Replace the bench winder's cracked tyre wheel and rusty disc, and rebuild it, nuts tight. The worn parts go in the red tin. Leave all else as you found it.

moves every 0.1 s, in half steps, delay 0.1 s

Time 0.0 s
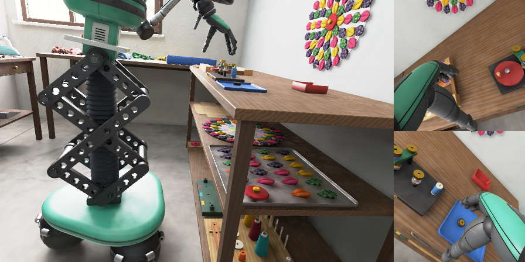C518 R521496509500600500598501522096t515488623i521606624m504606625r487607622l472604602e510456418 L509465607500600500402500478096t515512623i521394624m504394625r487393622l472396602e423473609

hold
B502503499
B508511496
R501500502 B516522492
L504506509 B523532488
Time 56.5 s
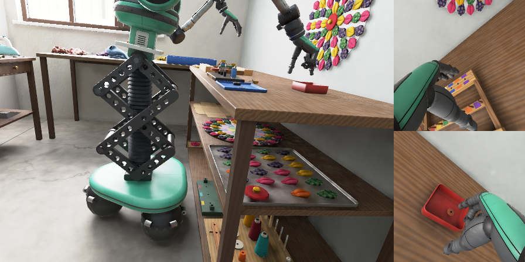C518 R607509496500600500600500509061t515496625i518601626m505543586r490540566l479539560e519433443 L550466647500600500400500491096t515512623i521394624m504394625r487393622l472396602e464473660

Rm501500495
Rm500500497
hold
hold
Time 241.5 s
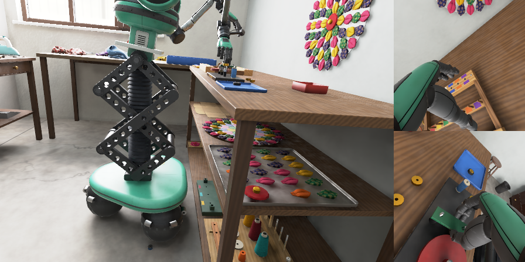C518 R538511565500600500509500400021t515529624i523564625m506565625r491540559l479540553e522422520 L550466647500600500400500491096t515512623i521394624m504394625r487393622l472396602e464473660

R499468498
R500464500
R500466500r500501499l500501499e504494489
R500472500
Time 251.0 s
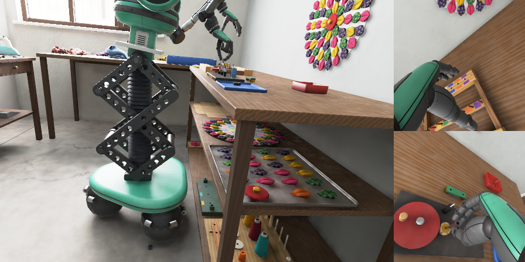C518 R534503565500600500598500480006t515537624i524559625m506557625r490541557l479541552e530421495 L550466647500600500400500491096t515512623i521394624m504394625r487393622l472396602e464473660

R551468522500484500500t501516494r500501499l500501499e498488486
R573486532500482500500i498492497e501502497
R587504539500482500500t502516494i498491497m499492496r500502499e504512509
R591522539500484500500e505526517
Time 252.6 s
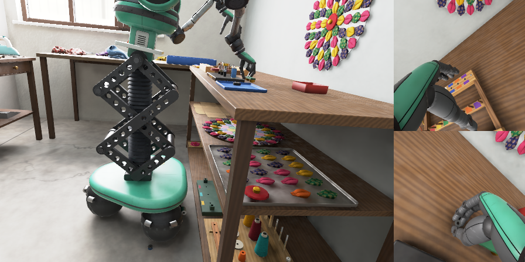C518 R569526580500600500600500508006t516537623i523559625m506557624r490543556l478542551e532442500 L550465647500600500400500491096t515512623i521394624m504394625r487393622l472396602e464473660

R500500500
Rt500512496i499493498m500495498
Rt500504498i500498499m500498499
Rt500499500i500501500m500501500
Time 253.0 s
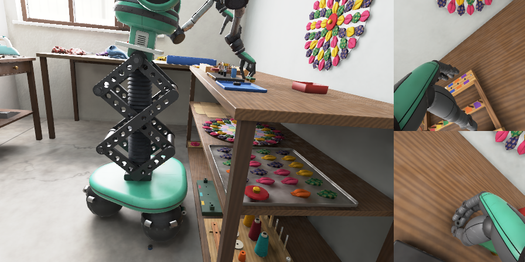C518 R569526580500600500600500508006t516537623i523559625m506557624r490543556l478542551e532442500 L550466647500600500400500491096t515512623i521394624m504394625r487393622l472396602e464473660

Rt500499500i500501500m500501500
Rt500499500i500502500m500502500
Rt500498500i500503500m500503500
Rt500495500i500505500m500507500r500499501l500499501
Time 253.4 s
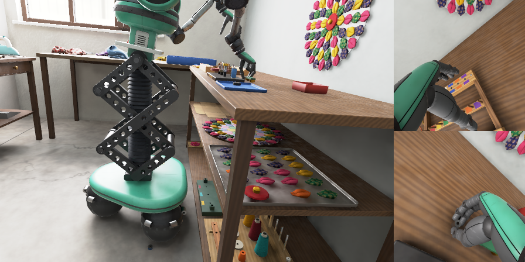C518 R569526580500600500600500508010t515534624i523561625m506559625r490543556l478542551e532442500 L550466647500600500400500491096t515512623i521394624m504394625r487393622l472396602e464473660

R500498500t500493500i500506500m500507500r500499502l501497503
Rt500493501i500506501m500505501r500498506l500499504
Rt500496501i500503501r500499504l500499503
Rt500499500i500499500r500499507l500500506
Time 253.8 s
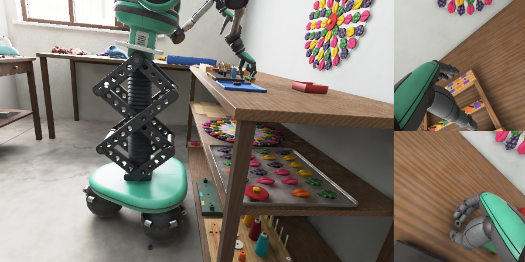C518 R569526581500600500600500508024t515527624i523568625m506566625r490541560l478540554e532442500 L550466647500600500400500491096t515512623i521394624m504394625r487393622l472396602e464473660

Rt500501500r500499505l501499504
Rl501500504
Rr500500502
Rl500500501
R500498500
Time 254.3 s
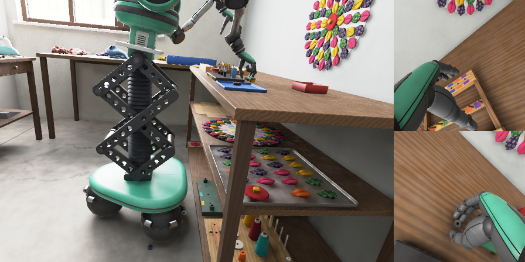C518 R569526580500600500600500508023t515528624i523566625m506566625r490540566l479539559e532442500 L550466647500600500400500491096t515512623i521394624m504394625r487393622l472396602e464473660

R500488500
R500476500
R499468498
R497460499t500497500i500503500m501503500
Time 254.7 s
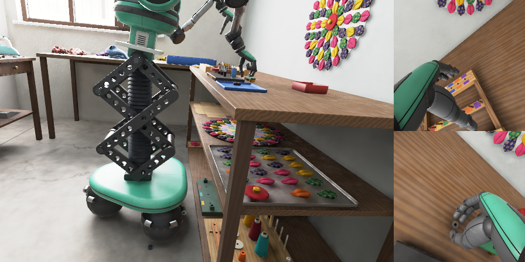C518 R569522581500600500600500508023t515528624i523566625m506566625r490541566l479539559e532441500 L550466647500600500400500491096t515512623i521394624m504394625r487393622l472396602e464473660

R492444497500504500500t500493500i500507500m501507500
R482432493500510500500e498456490
R462426484500514500500t500495500
R443428474498514501500
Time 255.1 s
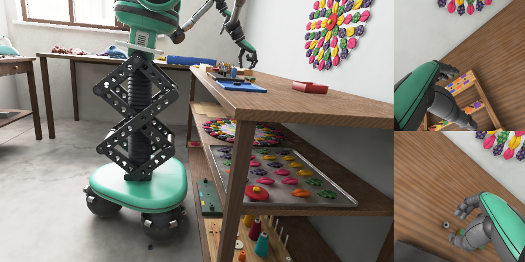C518 R566510579500600501600500503036t515522624i523572625m507572625r490541566l479539559e532434498 L550465647500600500400500491096t515512623i521394624m504394625r487393622l472396602e464473660

R425440467498514501500
R416456462500514500500e495464478
R411474460498516501500e495472485
R409488461498516501500e497484493
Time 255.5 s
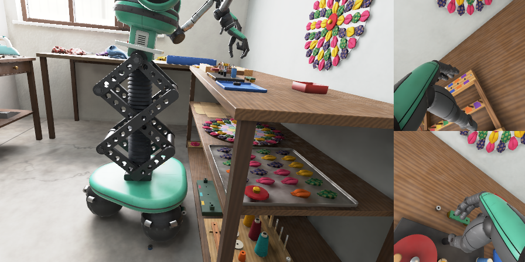C518 R550498572501600501600499493038t515520624i523573625m507573625r490541566l479539559e531425492 L550465647500600500400500491096t515512623i521394624m504394625r487393622l472396602e464473660

R421510464499518503500e500500500
R440522472499520503500e500506511
R465526485
R489516496498504501500
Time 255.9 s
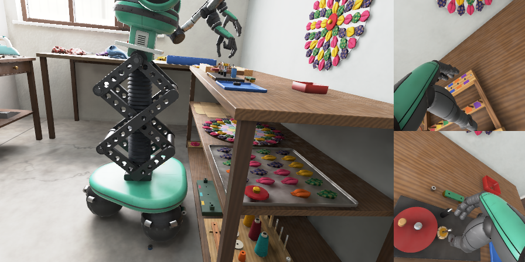C518 R535500565500600500598500479038t515520624i523573625m507573625r490541566l479539559e531424492 L550465647500600500400500491096t515512623i521394624m504394625r487393622l472396602e464473660

R498508501
R500502500
hold
hold
R500504500
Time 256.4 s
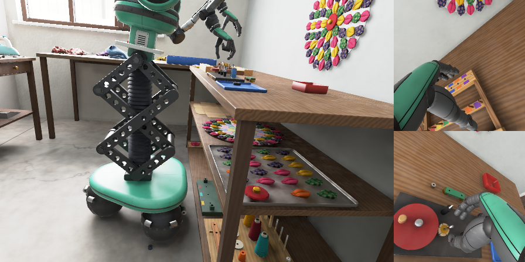C518 R534502565500600500598500479038t515520624i523573625m507573625r490541566l479539559e531425493 L550466647500600500400500491096t515512623i521394624m504394625r487393622l472396602e464473660

R500512500
R500526500
R500538500
R500544500
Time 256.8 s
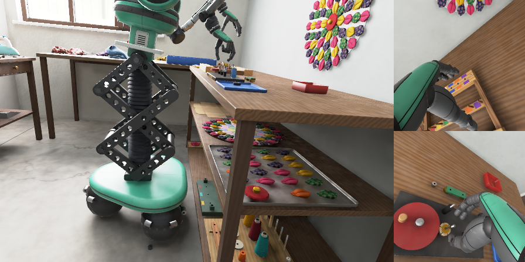C518 R534505565500600500598500479038t515520624i523573625m507573625r490541566l479539559e531426493 L550466647500600500400500491096t515512623i521394624m504394625r487393622l472396602e464473660

R500544500
R499542498
R497536499e500512511
R500520500
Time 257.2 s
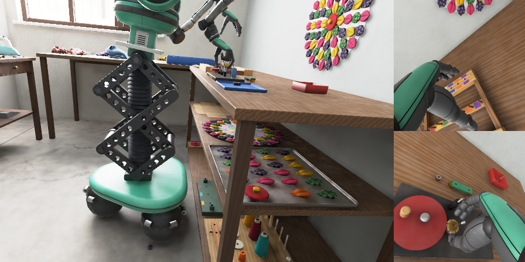C518 R534514565500600500598500479038t515520624i523573625m507573625r490541566l479539559e532432495 L550466647500600500400500491096t515512623i521394624m504394625r487393622l472396602e464473660

hold
R500500500
Rt500503500i500498500m500497500
Rt500505500i500496500m500495500
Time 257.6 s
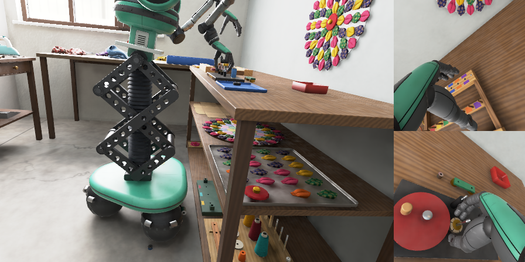C518 R534517565500600500598500479038t515520624i523573625m507573625r490541566l479539559e532432496 L550465647500600500400500491096t515512623i521394624m504394625r487393622l472396602e464473660

Rt500505500i500496500m500495500
Rt500505500i500496500m500494500
Rt500504500i500496500
Rt499500500i500501500m500499500
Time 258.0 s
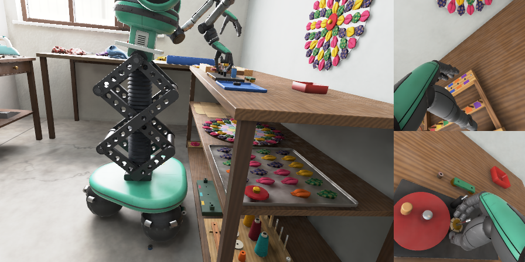C518 R534517565500600500598500479027t515525624i523568625m507567626r490541566l479539559e532432496 L550466647500600500400500491096t515512623i521394624m504394625r487393622l472396602e464473660

Rt500508498i500497499m499496498r500500499l500500499
Rt501517495i499493498m499492496r500500497l501500497
Rt502523493i499490498m499489496
Rm500489496r500500497
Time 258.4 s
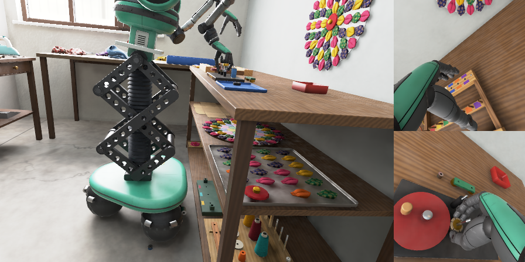C518 R534517565500600500598500479024t515527624i523566625m506566625r490541564l479539558e532432496 L550466647500600500400500491096t515512623i521394624m504394625r487393622l472396602e464473660

Rt501518495i499493498r500500497l501500498
Rt500514496i499494498m500491497l500500498
Rr500500497l500500498
R500496500r500500497l500500498
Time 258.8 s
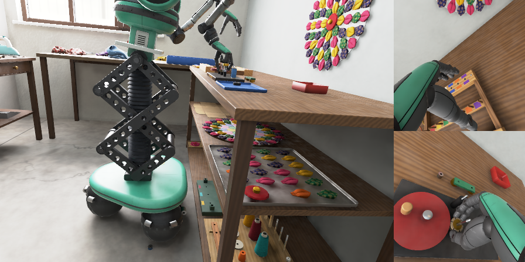C518 R534517565500600500598500479023t516528624i523566625m506566625r491540561l479539555e532432496 L550466647500600500400500491096t515512623i521394624m504394625r487393622l472396602e464473660

R500480500l500501498
R499462498r499501497l500501498
R499450498
R500446500
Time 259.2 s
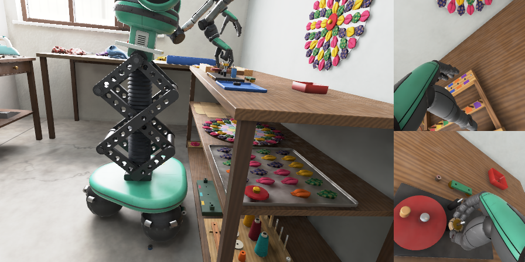C518 R534512565500600500598500479024t515528624i523566625m506566625r490541558l479540552e532430495 L550466647500600500400500491096t515512623i521394624m504394625r487393622l472396602e464473660

R500446500r500501499l500501499
R505448496t501516496e495470485
R532458478500494500500t501518494i499493498m500490496r500501499e497472458
R560468457500488500500t500515496i499495499m500491497r500501499l500501499e498478425
